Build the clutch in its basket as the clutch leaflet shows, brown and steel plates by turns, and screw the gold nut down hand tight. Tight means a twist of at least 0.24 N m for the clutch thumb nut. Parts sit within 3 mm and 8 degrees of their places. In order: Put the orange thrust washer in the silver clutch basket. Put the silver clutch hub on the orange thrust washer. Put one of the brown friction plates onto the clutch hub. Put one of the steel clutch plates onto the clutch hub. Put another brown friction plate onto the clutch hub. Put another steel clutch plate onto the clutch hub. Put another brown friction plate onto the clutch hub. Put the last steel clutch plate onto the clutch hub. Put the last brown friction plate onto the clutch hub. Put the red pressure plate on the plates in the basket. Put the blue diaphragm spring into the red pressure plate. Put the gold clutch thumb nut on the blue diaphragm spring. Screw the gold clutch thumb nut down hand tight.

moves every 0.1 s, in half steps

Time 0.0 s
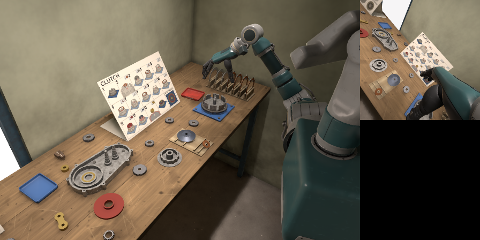C537 R543637507499600499404499528096t515488623i521606624m504606625r487607622l472604602e614639460

R500498497
R500500497
hold
Re502496496
Re504492492
Re504488489
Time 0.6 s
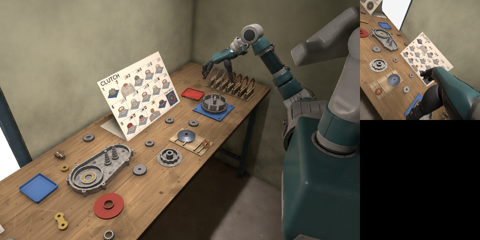C537 R543637507499600499404499528096t515488623i521606624m504606625r487607622l472604602e615638459

R502502496e506488488
Re506486488
Re505484486
Re505480486
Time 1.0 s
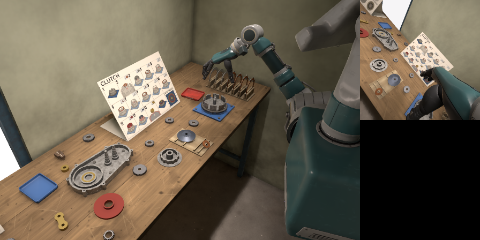C537 R543637507499600499404499528096t515488623i521606624m504606625r487607622l472604602e616635456

Re506478485
R502500496e506478485
Re503478485
Re503476485
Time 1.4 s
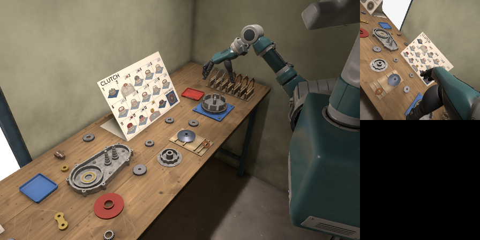C537 R543637507499600499404500528096t515488623i521606624m504606625r487607622l472604602e617631453

Re503474485
Re503474485
R502498499e503474485
R503498498e503474488
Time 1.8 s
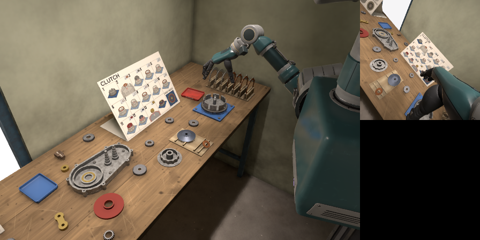C537 R543637507499600499404499528096t515488623i521606624m504606625r487607622l472604602e618625450

Re503478490
Re501482492
Re499484493
R500496497
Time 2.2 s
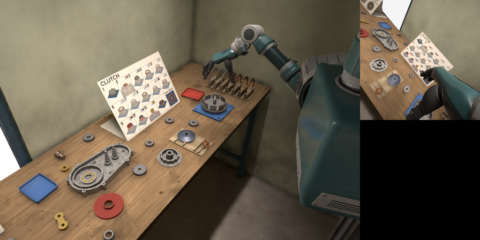C537 R543637507499600499404499528096t515488623i521606624m504606625r487607622l472604602e618621448

Re499492498
hold
hold
hold
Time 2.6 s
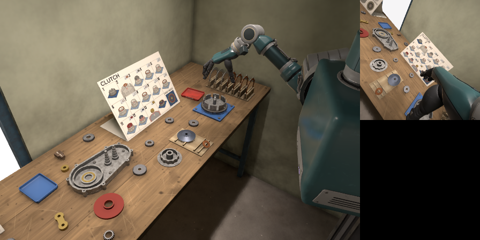C537 R543637507499600499404499528096t515488623i521606624m504606625r487607622l472604602e618621447

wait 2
Ri499500500m500490500r500497501
Ri497500500m500466493r500476499l501488505
Ri495500500m501445471r501442481l505457504
Ri495500500m502451457r502440455l507437480
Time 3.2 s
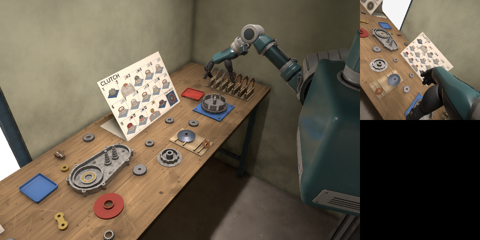C537 R543637507499600499404499528085t515488623i518605624m505570617r487577620l474588608e618621447

Rm502473462r502462451l505450456
Rm501492480l503478458
Rm501497492r501499489
Rm500500494r501500497
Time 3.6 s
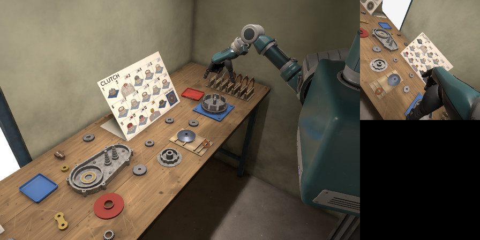C537 R543637507499600499404499528072t515488623i515605624m506543579r490539571l479538564e618621447

Rr501500498l501500498
Rr500500498l500500498
Rr500500498l500500498
Rr500500498
Rr500500498l500500499 B502498498
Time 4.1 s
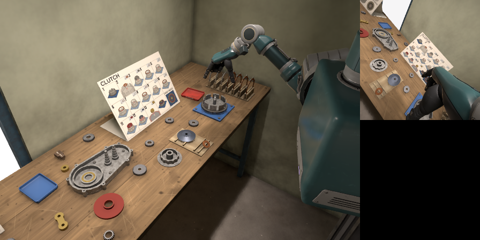C537 R543637507499600499404499528072t515488623i515605624m506544574r490539568l479538561e618621447

Rl500501499 B509492492
B518484483
Rr500501499 B526475474
B533467467
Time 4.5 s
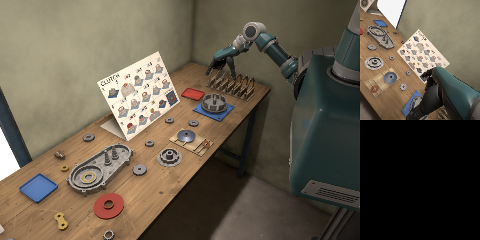C537 R546636515499600500405499532072t515488623i515605624m506544574r490540567l479539560e618620453

B539462462
B543458458
B544456456
B545455455
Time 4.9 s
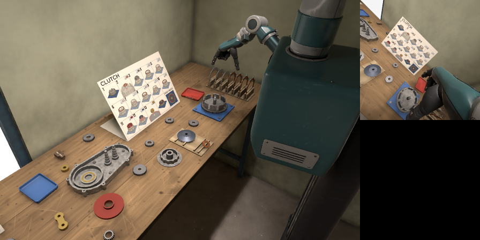C537 R555637541499600500410499543072t515488623i515605624m506544574r490540566l479539560e620620470

B543457456
B541460459
B536464464
B530470470
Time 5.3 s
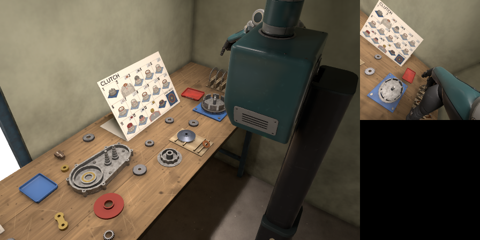C537 R568637566499600499416499554072t515488623i515605624m506544574r490540566l479539560e623621487

B523478478
B515487486
B506495494
hold
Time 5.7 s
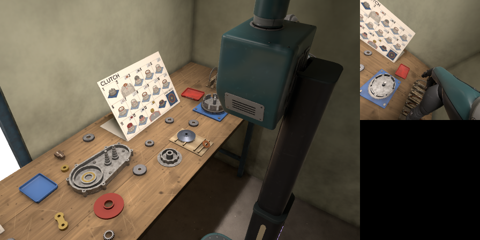C537 R573637575499600499418499558072t515488623i515605624m506544574r490540566l479539560e625621493

hold
hold
hold
hold
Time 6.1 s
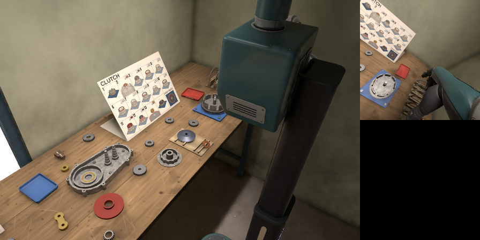C537 R573637574499600500418499557072t515488623i515605624m506544574r490540566l479539560e625620493

hold
hold
hold
hold
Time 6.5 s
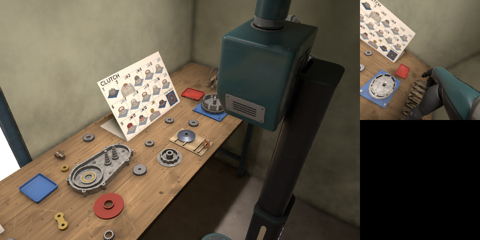C537 R573637574499600500418499557072t515488623i515605624m506544574r490540566l479539560e625621493

hold
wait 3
R498500494500502500500i500498501
R494514482500508500500t500506502i500488502
R486534465500516500500t500511501i500483499
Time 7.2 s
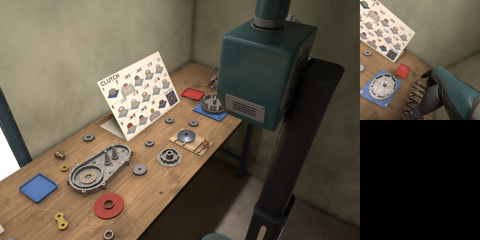C537 R572639572499600499420500561065t515490624i515597626m506544574r490540566l479539560e625622492

R478556446500526500500t500511501i500486497
R475570433502532499500t500510500i500490490
R472576425502536499500t500509495i501490484
R469578425500538500500t500511489i500496492
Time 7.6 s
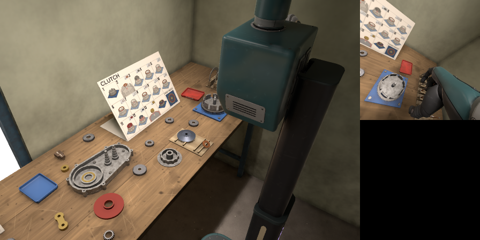C537 R567654559499600500437500578041t515505622i516580612m506544574r490540566l479539560e624632477

R469580425500538500500t500512483i500497492
R470580427500538500500t501512494i500495498m500500499r500500499l500500499
R470578427500538500500t499498501i500499497m500499500r499500500
R469574425502538499500t500500496i500500499m500500501
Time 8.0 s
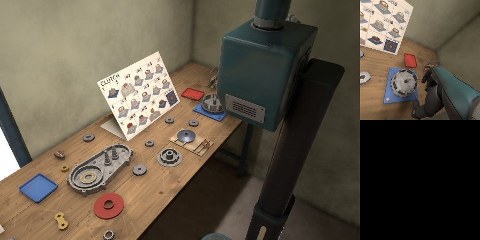C537 R561670544499600500461500592031t516514614i516577608m506543574r490540566l478539559e617643457

R467560422502536499500t500504497i501496499m500500499r500500499e467522416
R464544419500536500500t500500496i500500499m500501500r501500500e492504438
R466530418499538498500t499502499i500498499e507494457
R466520415499540498500t500498497i499503500m500500501r500500501e506494465
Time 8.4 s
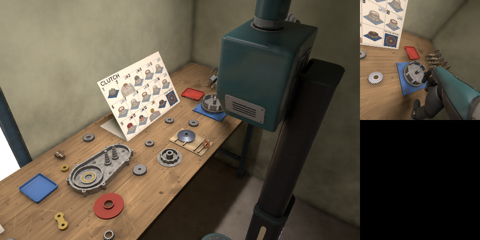C537 R553679527499600500487500599029t515516609i516576607m506544574r491540566l478539559e613645442

R462516413500538500500i500502500e502496473
R462516413500538500500e499500483
R462516413500538500500e495502494
R463516414500538500500e488506501
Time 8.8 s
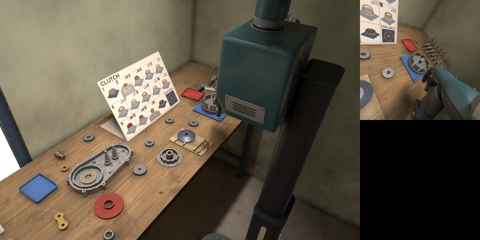C537 R546682508499600501515500599031t516515607i516578607m506544574r490540566l478539559e613645437

R464522419499538498500e480510503
R466532425499536498500e472512504
R470546432499534498500e475512507
R474562441499530498500e475512507
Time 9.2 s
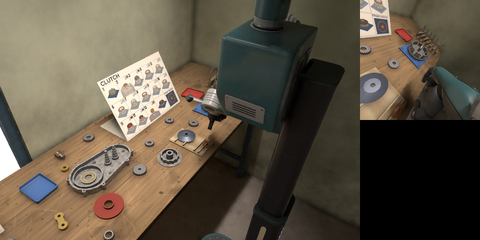C537 R539690493500600501539499592031t516515607i516578607m506544574r490540566l478539559e608647438

R481570449499528498500e470512491
R481570454500528500500e463510473
R485560461500524500500
R488544471498516501500
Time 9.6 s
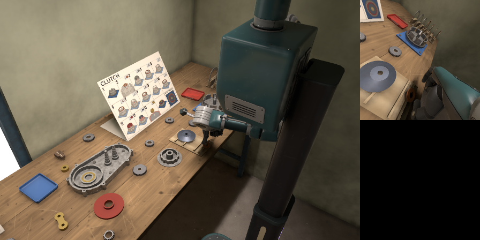C537 R536703485500600501555499583031t516515607i516578607m506544574r490540566l478539559e601649434

R493524485498508501500
R498508494
hold
hold
hold
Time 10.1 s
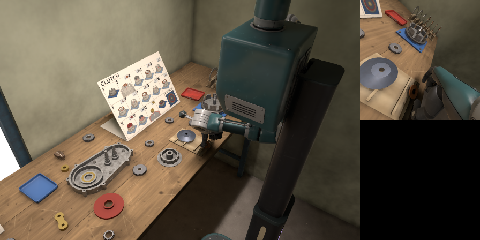C537 R535705484500600500557500582031t516515607i516578607m506544574r490540566l478539559e599649432

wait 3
R500502497
R500506497
R500510497e505502509
R502512499e505502513
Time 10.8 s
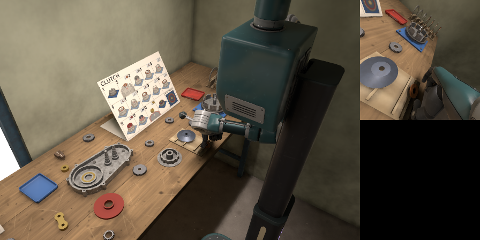C537 R536707483500600500557500582031t516515607i516578607m506544574r490540566l478539559e599649432

R503512498e505500513
R502512499e503500510
R500512497e503502510
R499510498e501502512
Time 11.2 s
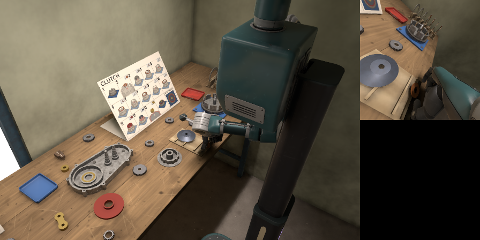C537 R536709483500600500557500582031t516515607i516578607m506544574r490540566l478539559e600649435

R499510498e501500512
R499512498e501500512
R499512498e501502512
R500512500e503502513
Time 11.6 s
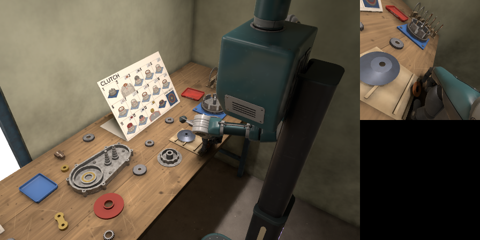C537 R536712483500600500557500582031t516515607i516578607m506544574r490540566l478539559e601650437

R499512498e501500512
R499512498e501500512
R499510498e501500512
R502500499e499500496
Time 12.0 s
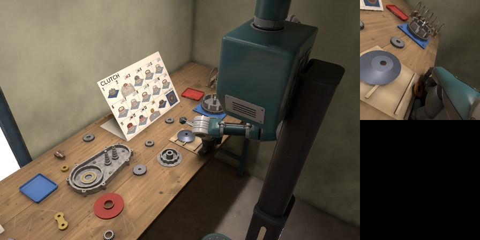C537 R536713484499600500557500582030t515516607i516578607m506544574r490540566l478539559e601650439

R502498499
hold
hold
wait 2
Rt501505499i501495500
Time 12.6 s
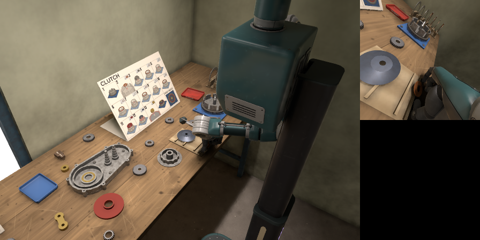C537 R536713484500600500557500582031t516515607i516578607m506544574r490540566l478539559e601650438

hold
Ri500495500
Rt500504500i500495500
Ri500495500
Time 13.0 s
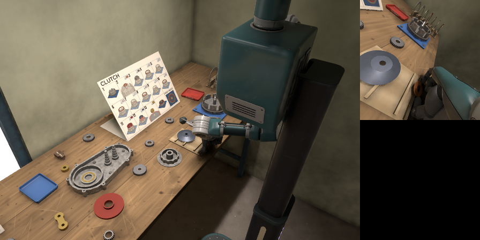C537 R536713484500600500557500582023t516521606i517572607m506544574r490540566l478539559e601650438

Ri500495500
Rt501502500i501495500
Rt500499500i500499500
R499502498t500500499i500498499m500500498r500500498l500500499
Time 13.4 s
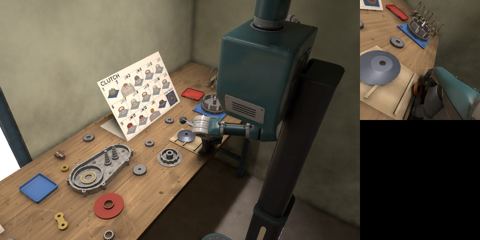C537 R536713484500600500557500582019t517522607i517568608m506544574r490540566l478539559e601650438

Rt500501499m500500497r500500497l501500497
R499502498t500503499i500497499m500500497
R499502498m500500497r500500497
R499504498m500500497r500500497l500501498
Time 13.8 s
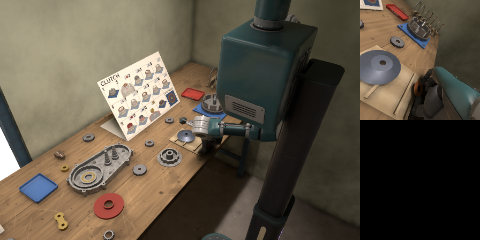C537 R536713483500600500557500582018t516523606i517568607m506544571r490540563l479539556e601650438

Ri500497500m500500497
Ri501496500m500500497r500501498l500501498
R499502498t501502500m500500497r500501498l500501498
Rt501503500i501495499m500500497r500501498
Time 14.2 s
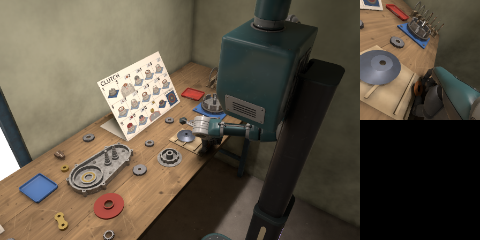C537 R536713484500600500557500582017t516524606i518568607m506544567r490541560l479541554e601650438

R499502498m500500497r500501497l500501498
Rt500503499l500501498
Rm500501498
Rr499501498
hold
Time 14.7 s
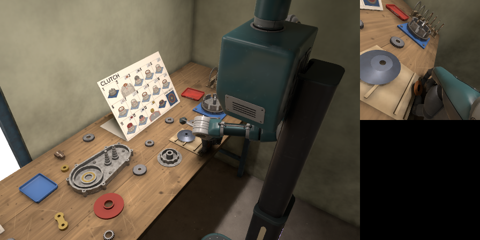C537 R536713483500600500557500582017t516524606i518568607m506545563r490542557l478542551e601650438

hold
R499498498
R499494498
R499488498
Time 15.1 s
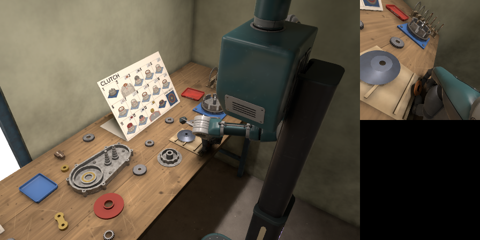C537 R536712483500600500557500582015t516525606i518566607m506545563r490542556l478542551e601650438

R497486500498500497500
R494486502494500489500t501503499i500496499m500500499r500501499
R490488503490500485500t501503500i500497500m501500500r500501500
R488494504486500478500t501503501i500498502m500499511r500498510l501497508
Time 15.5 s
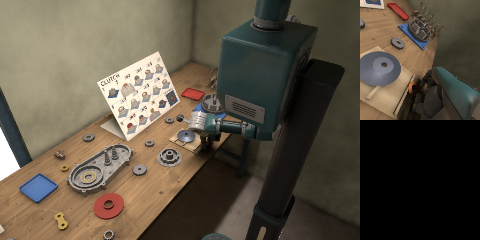C537 R535710484507600495557500582009t517529605i518561606m507545563r490543556l478542552e598651439

R488498504486500478500t500504501i500497502
Rt500504501i500497501r500498508
Rt500504500i500495500
Rt500504500i501495500m500500501
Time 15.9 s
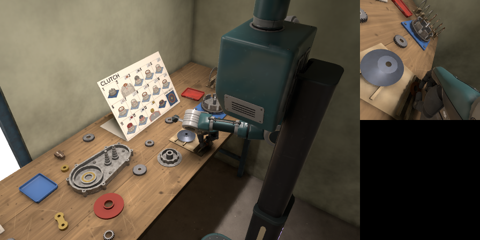C537 R534710484515598490557500582002t517533606i518557608m506544574r490540566l479539559e592652441

Ri501495500
Rt500503500i501495500
Rt500503500
R499494498500496500500t500497500i499508500
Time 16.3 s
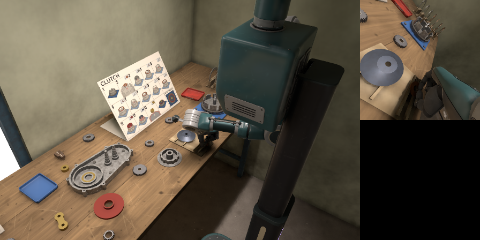C537 R534709484515598490557500582000t518537606i519552608m506544574r490540566l479539559e592652441

R500480497500484503500t500491501i498515500
R500468497500472503500t500489501i498516500
R500468497498466504500t499491501
R500476497498466504500
